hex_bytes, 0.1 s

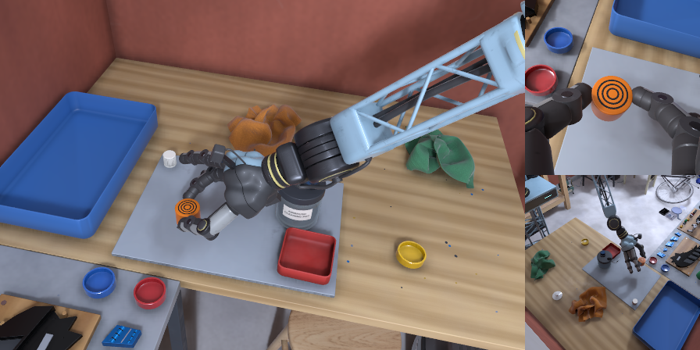R -91 631 563, -78 62 9, 3 -12 99, 39, tips 0 -33 176, 30 99 175, 0 30 178, -30 99 175. Camera 749, 4 69 72, 100 -6 0

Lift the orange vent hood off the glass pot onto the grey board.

75D7E68847D47FB822D68800800800800800800800800800800800800
